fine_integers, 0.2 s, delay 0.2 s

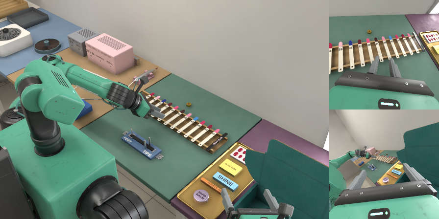R 342 -439 241, 60 79 -14, 76 -61 -22, 110. L 554 97 89, 68 -29 -67, -39 -92 1, 30. Base. Camera -228 -728 1030, 54 55 -63, 70 -72 -3
34247,-43915,24087,-18345,-6717,-14245,11000,55423,9731,8863,26745,-5305,11755,2992,0,0,0

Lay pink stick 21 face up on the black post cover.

34247,-43976,24110,-18330,-6729,-14261,11000,59873,8926,6330,28572,-276,12639,2992,0,10,-2
